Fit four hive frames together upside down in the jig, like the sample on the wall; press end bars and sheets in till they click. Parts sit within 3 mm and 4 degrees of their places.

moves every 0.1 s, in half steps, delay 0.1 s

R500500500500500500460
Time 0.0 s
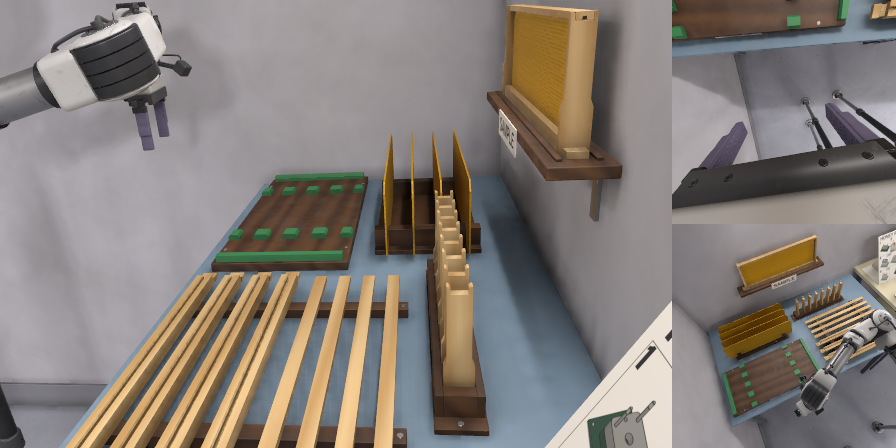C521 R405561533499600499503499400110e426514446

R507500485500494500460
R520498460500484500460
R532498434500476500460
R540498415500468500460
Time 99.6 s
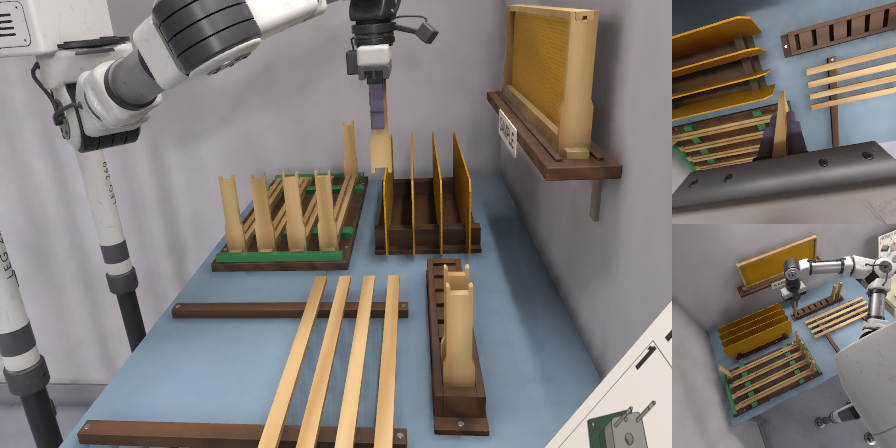C521 R514549484499600500487500401009e469503407

R478502609e548484572
R476508607e546488575
R477516606e552512580
R477524606e555532582
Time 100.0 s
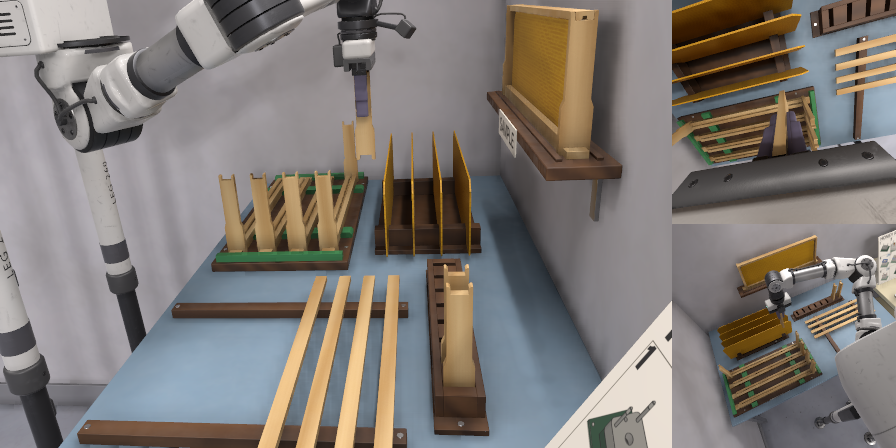C521 R509549508499600500487500401009e480499423

R477528606
R477528606
R477528603
R477530603e523506595
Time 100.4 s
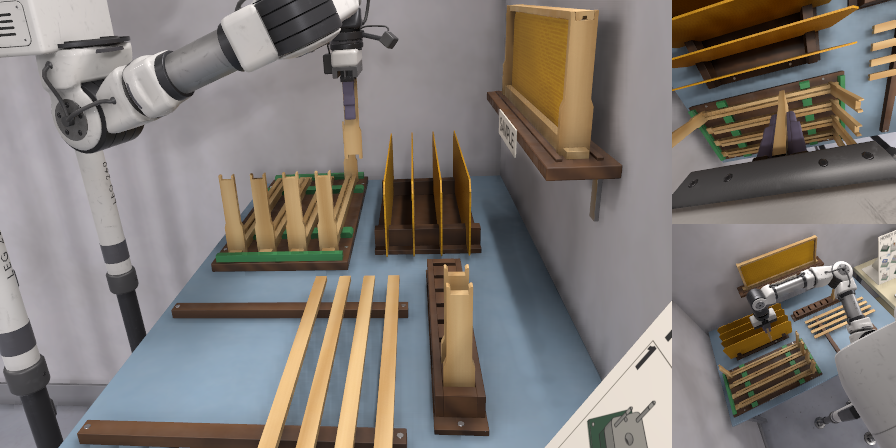C521 R503555531499600500487499401009e490504442

R478530604e518506599
R478528604e512510600
R478528604500498500500e506514600
R478528604e500516603
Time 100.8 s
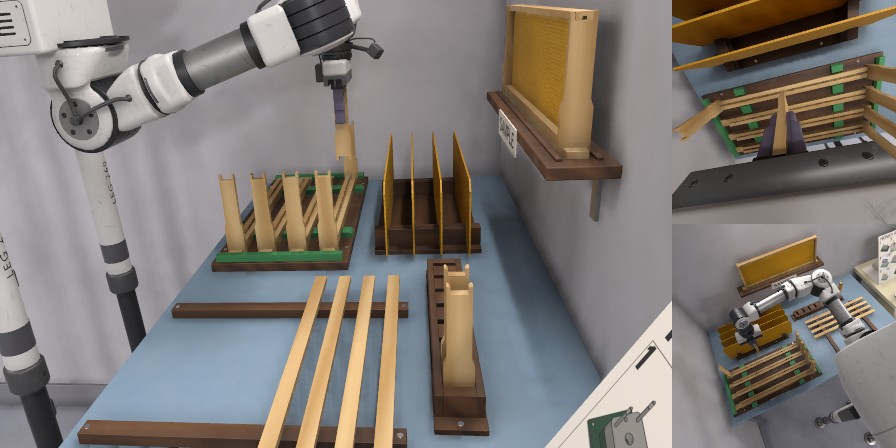C521 R498562554499600499487499401009e494506464

R477528606e494518604
R477528606e488522602
R477528603e481522601
R478528601501500498500e474524601
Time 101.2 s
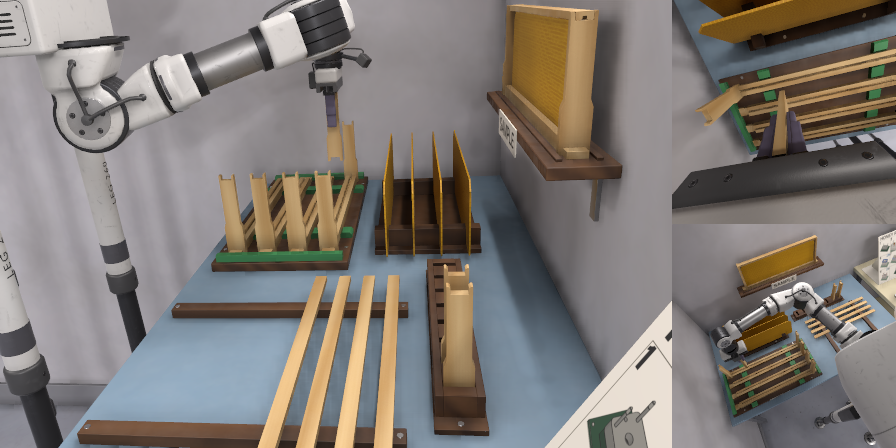C521 R493568577498600499488498401009e493510487

R480528603e466526600
R480530598e461528594
R485532572e468526571
R493534542
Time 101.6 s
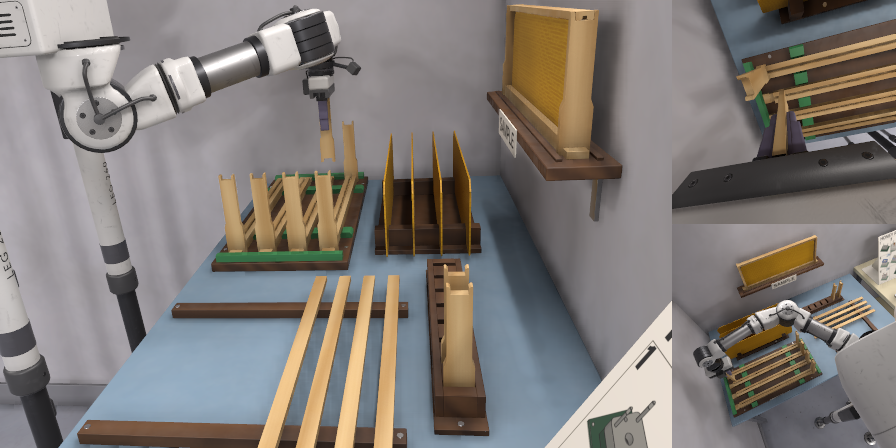C521 R488574599498600499488498401009e485516509

R498522519
hold
hold
hold
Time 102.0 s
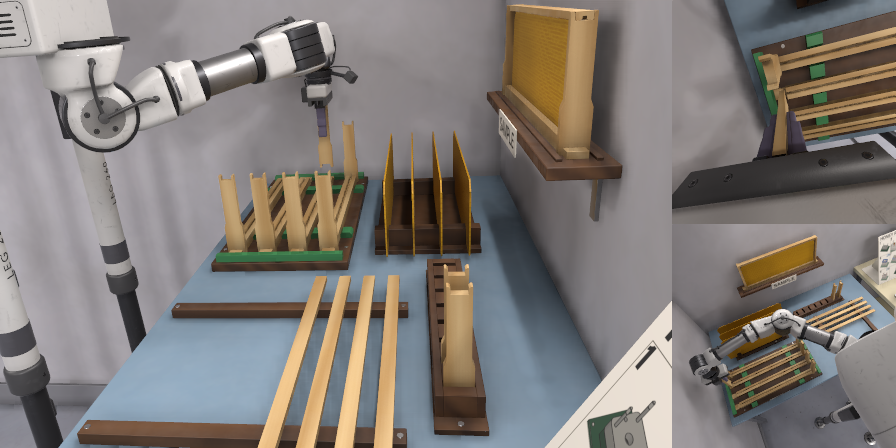C521 R487579605499600499488499401009e483519515

hold
R503518500
R506534499
R506540499
R501534498
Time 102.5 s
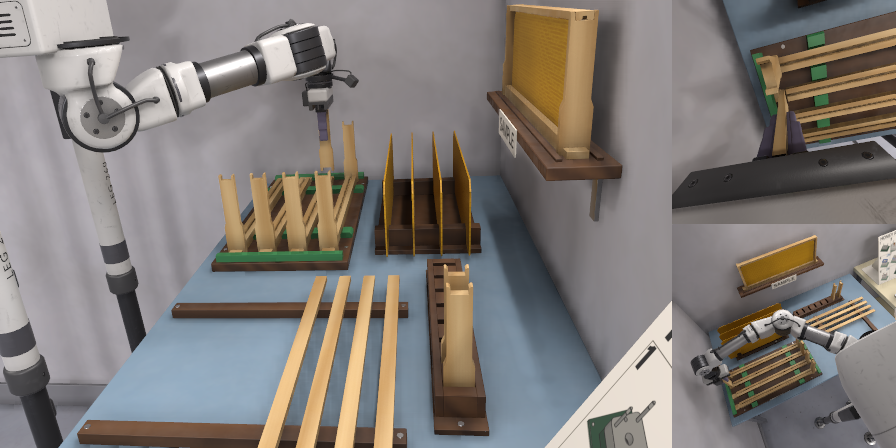C521 R487583605499600499488499401009e483521515

R500524497
R499514494
R499510494
R500514497
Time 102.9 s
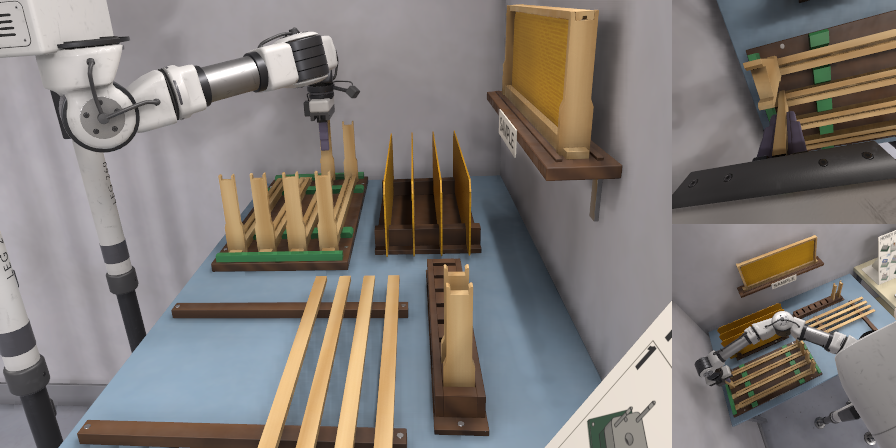C521 R487588605499600499488499401009e484524514

R500520500498500499500e498502503
R500524500
R500534500
R500542500
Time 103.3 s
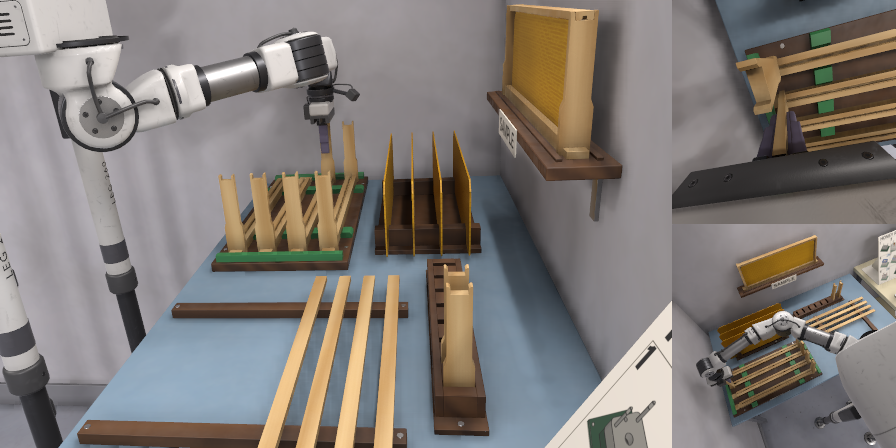C521 R487590605499600500488499401009e484524515

R501544498
hold
R501536498
hold
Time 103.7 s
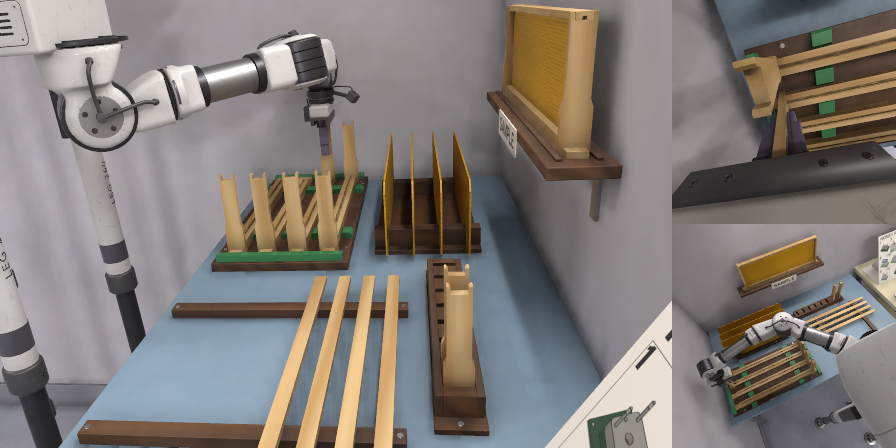C521 R487591605499600500488500401009e484525515

R501532498
R501520498
R500506500499500502516
R500504500
R500502500500500500500
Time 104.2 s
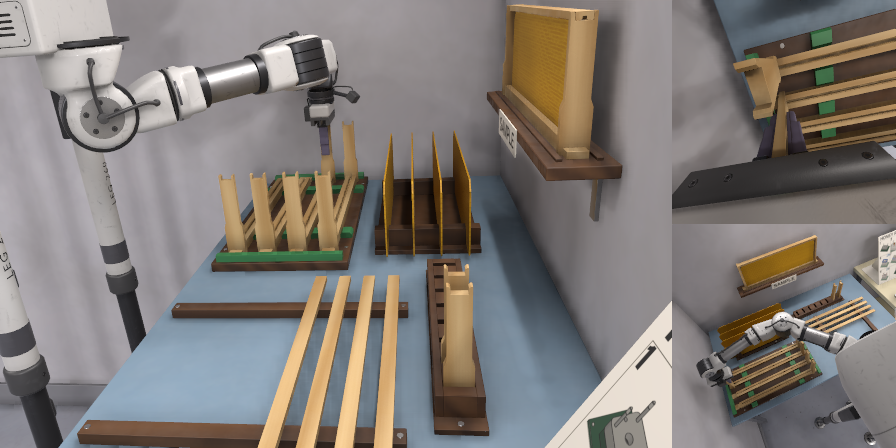C521 R487591605499600499488499401009e484525515

hold
hold
hold
R500496500
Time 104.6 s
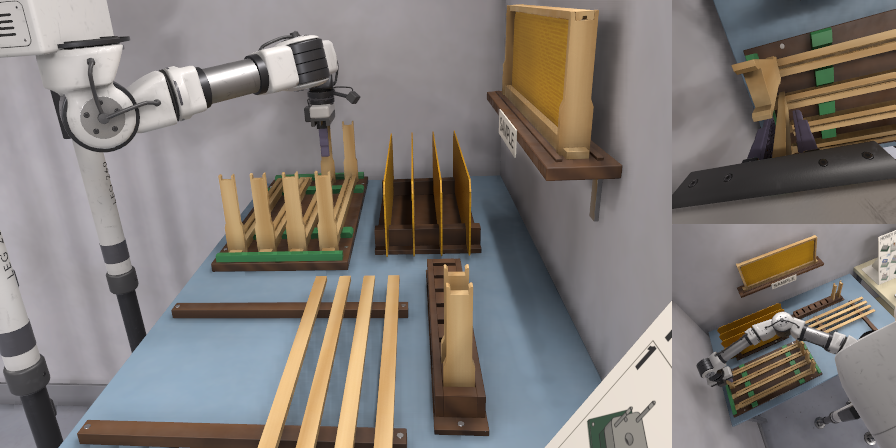C521 R487592605499600499488499401025e484526515

R500472500
R500446500e497468498
R500428500e494460501
R500420497e494458498
